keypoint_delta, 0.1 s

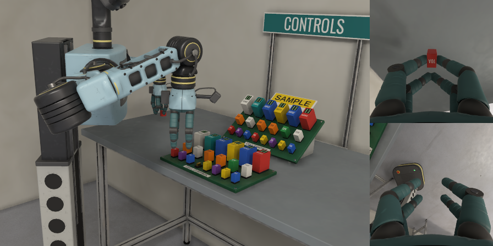R 0 318 925, 0 100 0, -5 0 -100, 36, tips 18 -26 131, 19 26 131, -19 26 131, -19 -26 131. L -108 471 1761, 0 100 1, 39 1 -92, 9, tips 18 13 129, 19 -12 130, -19 -5 127, -19 5 127. Base. Camera 541, 1 28 96, 100 -2 0

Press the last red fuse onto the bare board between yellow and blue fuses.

R501500500499501495500501504i500500500m500500500r500500500 L551482438498500507504500489t500477488i500534478m500526481r500474481 B500500500
